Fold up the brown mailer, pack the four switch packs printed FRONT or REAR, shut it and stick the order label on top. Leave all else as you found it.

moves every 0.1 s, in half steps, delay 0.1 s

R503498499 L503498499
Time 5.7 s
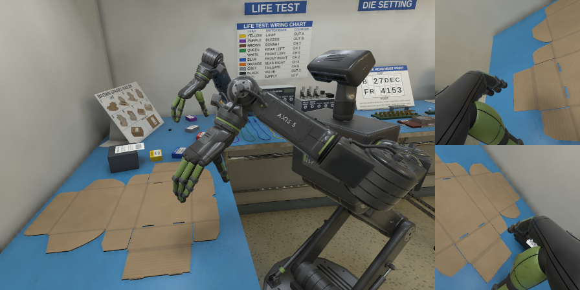C522 R473563476501600501412501453096t515488623i521606624m504606625r487607622l472604602e513558547 L489576374500600501588499548096t515512623i521394624m504394625r487393622l472396602e570559348

R503494499 L503494499
R503486499e500488500 L503486499e500488500
R504472498e500476500 L503474499e500476500
R504462498e500464500 L503462499e500466500
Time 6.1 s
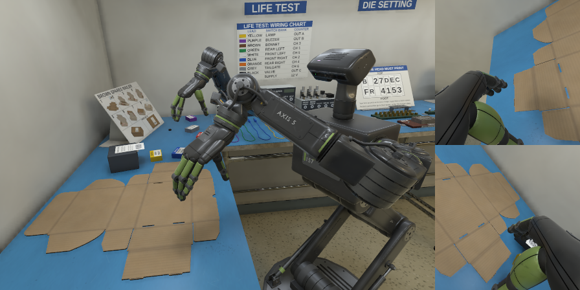C522 R473561476501600501412501453096t515488623i521606624m504606625r487607622l472604602e513557547 L489574374501600501588499548096t515512623i521394624m504394625r487393622l472396602e570558349

R503454499e498458499 L503454499e499460502
R503444499e499452497 L503444499e498452503
R503446499e499454497 L503448499e499452502
R503450499e499454497 L504452500e500454500
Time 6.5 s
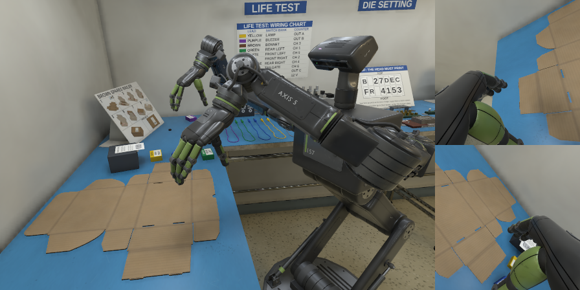C522 R473551476501600501412501453096t515488623i521606624m504606625r487607622l472604602e513548547 L489564374500600501588499548096t515512623i521394624m504394625r487393622l472396602e570549349

R503454499e500456500 L503456499e500458500
R504454498e500456500 L504454498e500458500
R506454499e500458500 L504454498e500458500
R504458500e500460500 L503458499e500458500
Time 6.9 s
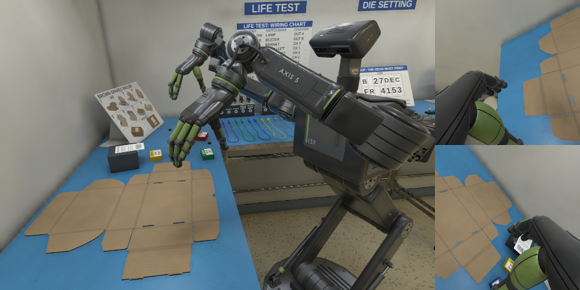C522 R473541476501600501412501453096t515488623i521606624m504606625r487607622l472604602e513538546 L489554374501600501588499548096t515512623i521394624m504394625r487393622l472396602e570540349

R503460499e500462500 L503460499e500460500
R503458499e498460499 L504456500e499460502
R503456499e498458499 L504454500e499460502
R503458499e500460500 L503458499e500460500
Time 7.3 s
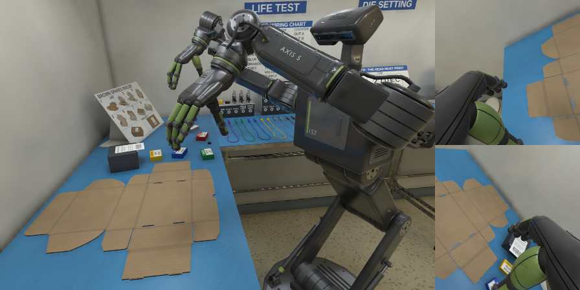C522 R473532476501600501412501453096t515488623i521606624m504606625r487607622l472604602e513529546 L489545374500600501588499548096t515512623i521394624m504394625r487393622l472396602e570530349

R503458499e500460500 L504460498e500460500
R506456499e500460500 L504458498e500462500
R506458499e498460499 L503458499e497462501
R504460498e500460500 L503460499e498462499
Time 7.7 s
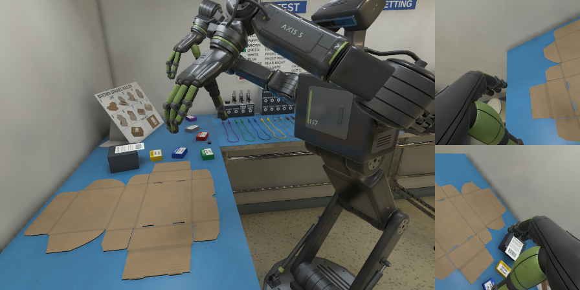C522 R473523476501600501412501453096t515488623i521606624m504606625r487607622l472604602e513518546 L489535374500600501588499548096t515512623i521394624m504394625r487393622l472396602e570520349

R503464499e501462503 L504466500e499462497
R503474499e501472503 L504476500e500472496
R503486499e501486503 L503486499
L504496498
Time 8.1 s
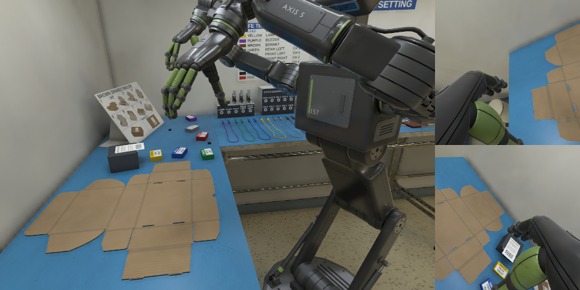C522 R473517476501600501412501453096t515488623i521606624m504606625r487607622l472604602e513513547 L489530374500600501588499548096t515512623i521394624m504394625r487393622l472396602e570514348

hold
R506494499
hold
hold
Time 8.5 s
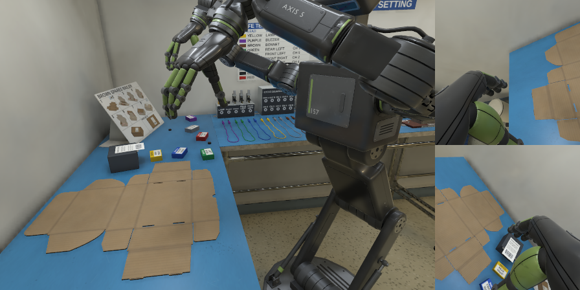C522 R473517476501600501412501453096t515488623i521606624m504606625r487607622l472604602e513512547 L489530374501600501588499548096t515512623i521394624m504394625r487393622l472396602e570514348

B501502494
B503507481
B505514465
B508520450
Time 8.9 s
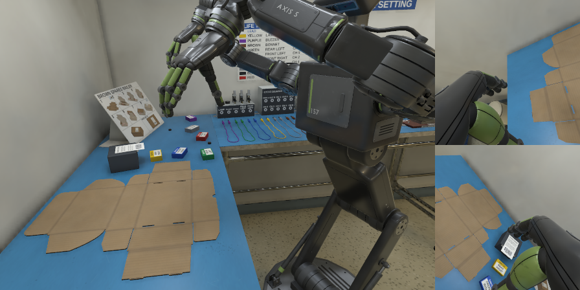C522 R474517480501600500410501456096t515488623i521606624m504606625r487607622l472604602e515512548 L487530377501600500590499545096t515512623i521394624m504394625r487393622l472396602e568514348

B510524440
B511526434
B511526432
B510525435
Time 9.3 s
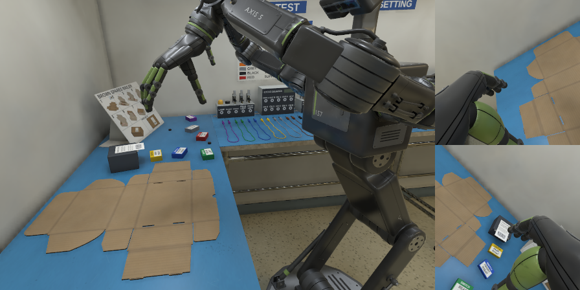C522 R482517491501600501404501473096t515488623i521606624m504606625r487607622l472604602e533512551 L475530387501600501596499528096t515512623i521394624m504394625r487393622l472396602e551514345

B509522444
B507516457
B504510472
B502504488
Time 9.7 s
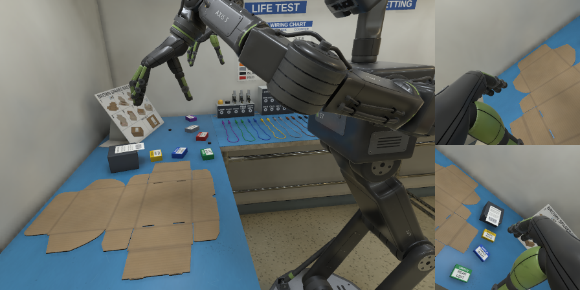C522 R489517501501600500401501489096t515488623i521606624m504606625r487607622l472604602e553512553 L466530400501600501599499512096t515512623i521394624m504394625r487393622l472396602e532513347

hold
L503496502
hold
hold
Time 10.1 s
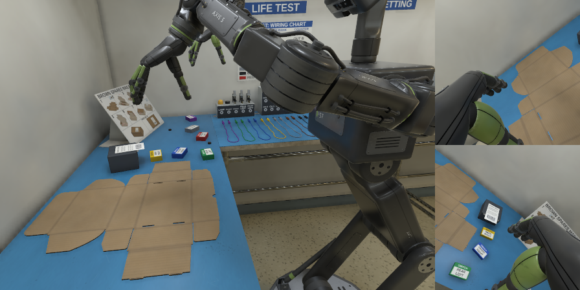C522 R490517502501600500401501490096t515488623i521606624m504606625r487607622l472604602e554512553 L466530401501600500599499511096t515512623i521394624m504394625r487393622l472396602e531513347

hold
Rt513505501i501509496m500492500r500495500l500495503
Rt519512501i502507497m500484501r500486503l499488506
Rt518525502i503506497m499484501r498484503l496486506
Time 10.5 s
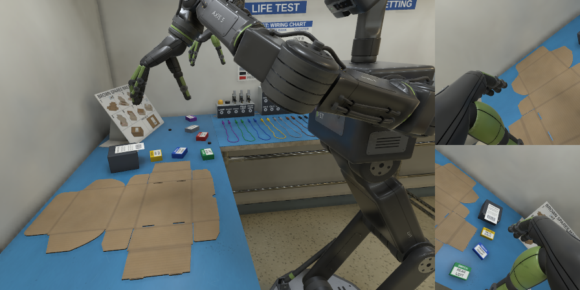C522 R490517502501600500401501490096t526493624i522610623m504598626r487601622l471599605e553512553 L466530401501600500599499511096t515512623i521394624m504394625r487393622l472396602e531513347

Rt511535501i502506497m498488502r496484502l497486505
Rt507538497m500484498r497484500l498485504
Rt504539491i501507497m501484498r500484499l499485503
Rt503537485i501507497m502485497r501484498l500485502
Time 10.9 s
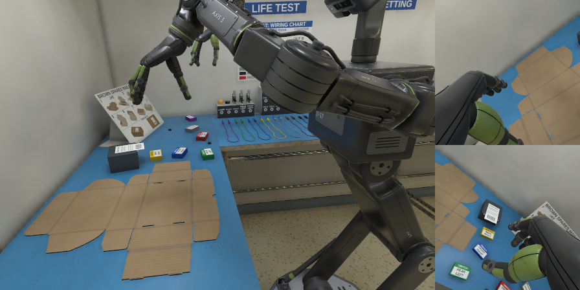C522 R490517502501600500401501490044t539537622i524613621m503578625r484579624l468580611e553512553 L466530401501600500599499511096t515512623i521394624m504394625r487393622l472396602e531513347

Rt501534481i501506497m501485496r502485497l502486501
Rt499530477i500506497m501486495r502485496l504487499
Rt497523477i500506496m500486494r502486495l505487499
Rt496514482i500506496m500487493r502486494l505487498
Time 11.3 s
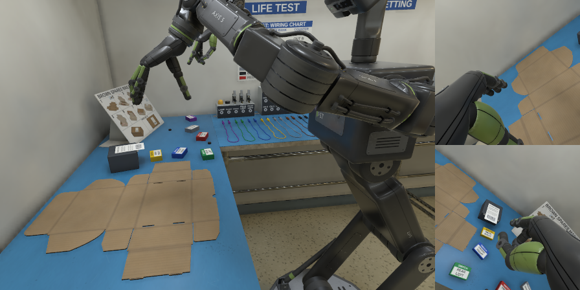C522 R490517502501600500401501490003t539573601i524619618m505562620r486562620l471564612e553512553 L466530401501600500599499511096t515512623i521394624m504394625r487393622l472396602e531513347

Ri501506496m500488492r502487493l505488497
Rt501502495i501506496m500488492r502487493l505488496
Rt505501497i501506496m501489491r502488492l504488495
R504496498t504500499i500506496m501490491r501489491l504489495
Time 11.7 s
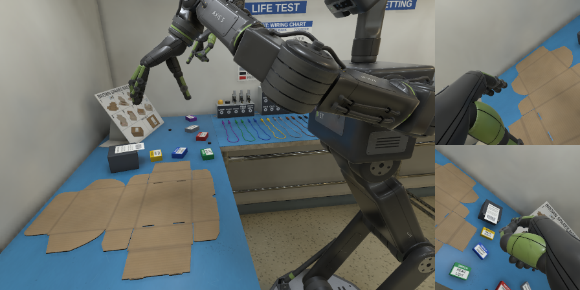C522 R490517502501600500401501490000t538583586i525623615m504546611r489545612l477549608e553512553 L466530401501600500599499511096t515512623i521394624m504394625r487393622l472396602e531513347

R507494497t504500498i500506496m501491490r502490490l505492496
Rt504500497i500506495m500491489r502490490l506495496
Rt504501497i501505495m500492489r501491489l507496496
R502498497t503501497i501505496m500493489r501492489l507496496
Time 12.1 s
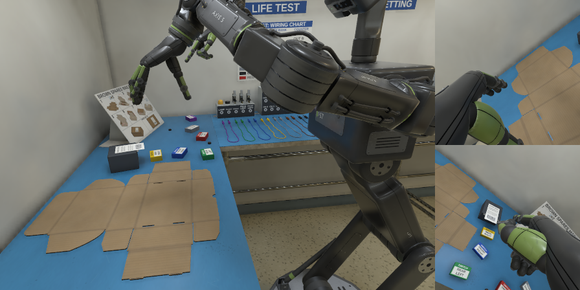C522 R490517502501600500401501490000t544584583i525629611m506534597r491531599l475541605e554512553 L466530401501600500599499511096t515512623i521394624m504394625r487393622l472396602e531513347

Rt503500497i501506495m500495489r500494490l506496496
Rt497498503m500497492r500497492l505496496 Lt516511496i501492497m500486497r498485494l497494496
Rt497499503i500505495m500500494r500499494l504498496 Lt516518491i502494497m500484495l496496497
Ri500505495m500501495r500500495l504499497 Lt516518490i503494497m501484495r497485493l495496497
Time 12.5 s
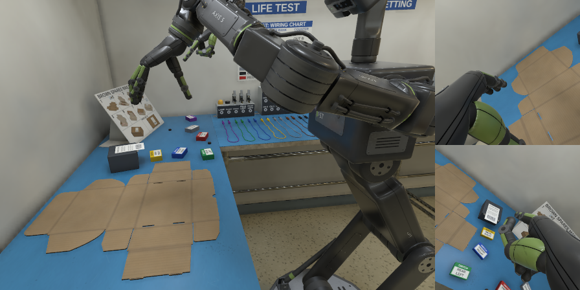C522 R490517502501600500401501490000t544584582i526635606m506528585r492525587l480535600e553512553 L466530401501600500599499511096t524518621i522391623m504386624r487385619l470393601e531513347

Rt497499502i500505495m500501496r500500495l504499497 Lt515511491i502494497m501484493r497486491l496496497
Rt497499502i501505495m500502496r500501495l504499496 Lt513505495m500485492r498486491
Rt497499502i501505495m500502496r500501496 Lt511502497m500485491r499487490
Rt497500501i501504494m500502496r500501496l504500497 Lt510500497i501493497m500489493r499488489l499496497
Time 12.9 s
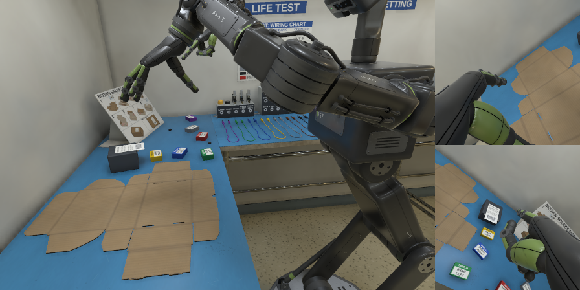C522 R490517502501600500401501490000t541583585i526640601m506530579r492525580l481533596e553512553 L466530401501600500599499511096t542531612i524388622m505366615r483366608l467391599e531513347

Ri500504495m500502496r500501496l504499496 Lt515502494m500493496r499491491l499496497
Ri500504494m500502496r500502496 Lt515502493i501494497m500495497l499496496
Rm500502496r500502496l504499496 Lt512502493i500494496m500495497l499496496
Ri501504495m500502496r500502496l504499496 Lt514504489i500494496m500495497r500499499l499496496
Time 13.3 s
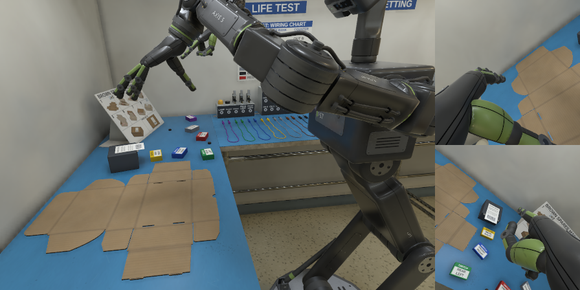C522 R490517502501600500401501490000t538583586i526643598m506533574r492527575l482532592e553512553 L466530401501600500599499511096t560526609i524383619m505355609r482356598l466388597e531513347

Rm500503496r499502496 Lt514502489i500494496m500496496
Rm500503497r499502496l503500496 Lt511499493m500496496l498496496
Ri500500499m500503497r499502496l503500496 Lt510498494i501494496m500496496l498496496
Ri500499501m500502498r500502496l503500496 Lt508498495i501494496m500498499
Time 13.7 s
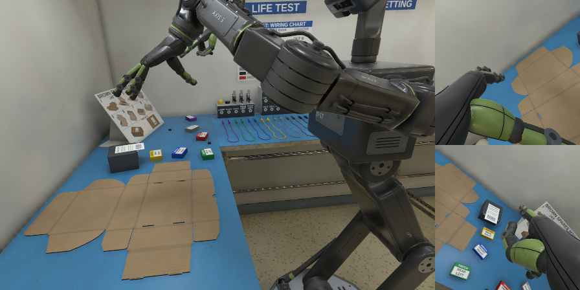C522 R490517502501600500401501490000t538583586i527646594m506537569r491530568l483531588e553512553 L466530401501600500599499511096t577529597i524380617m505349603r482355597l465386596e531513347

Ri500498503r500503497l504499495 L507496497t509498494i501494496m500498499l499496496
Rr500503497 Lt510498493i500494496l499496496
Rr499502498l503500495 Lt510497492i500494496m500499499l499496496
Ri499500500 Lt511498489i500494496l499496496
